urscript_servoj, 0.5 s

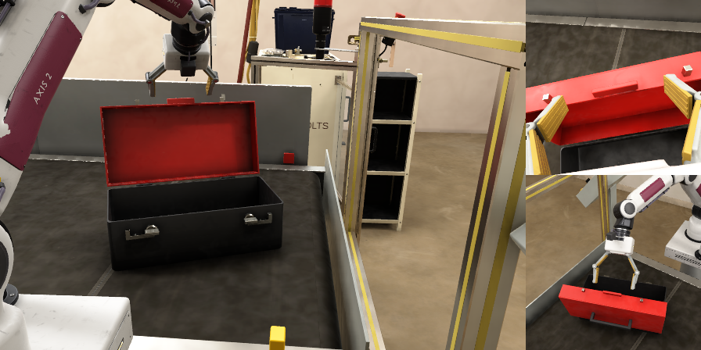R joints -74 37 68 37 42 124, 126 764 354, -23 67 -70, 95 32 0, 130. Camera 353 -383 544, -1 94 -34, 100 2 2
servoj([-1.2859, 0.6452, 1.1835, 0.6537, 0.7357, 2.1705])
rq_move(25)

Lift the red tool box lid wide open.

servoj([-1.1728, 0.4045, 1.4712, 0.7427, 0.7708, 2.0047])
rq_move(0)
